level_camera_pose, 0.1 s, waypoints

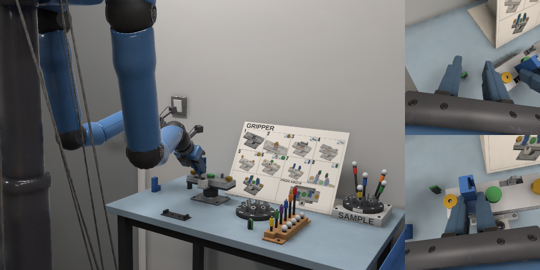R -3 430 1654, 40 71 59, 83 -1 -56, 16. L -66 381 1769, 72 66 21, 28 0 -96, 34. Base. Camera 549, 0 18 98, 100 -1 0
R499607663540571559583499444016 L484595692572566521528500404034 B500500500

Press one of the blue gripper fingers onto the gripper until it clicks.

R499610663539571559583500444008 L483595692572566521527500404034
